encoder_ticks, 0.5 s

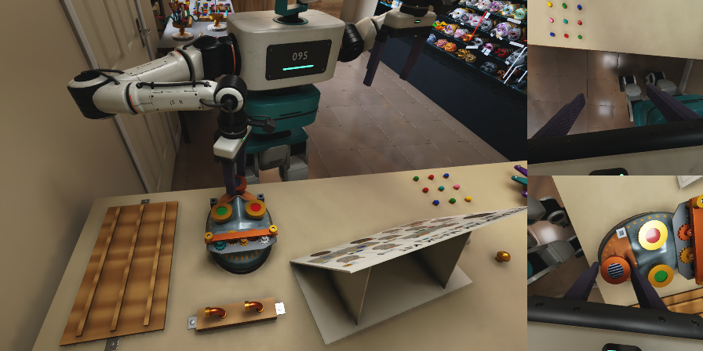R joints 85 68 -80 134 93 -96 15, 325 -255 110, 0 0 -100, 78 -63 0, 67. L joints 154 60 -109 127 -43 102 -114, 260 240 313, 0 0 -100, 0 -100 0, 128. Torso joints 381. Base. Camera 791 -383 610, -65 29 -70, 38 93 4
3020,2817,1141,3569,3108,960,2222,67,3800,2733,805,3491,1555,3207,754,128,381,0,0,2048

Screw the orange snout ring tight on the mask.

3020,2817,1142,3569,3107,960,2217,53,3800,2733,805,3491,1555,3207,754,128,381,0,0,2048
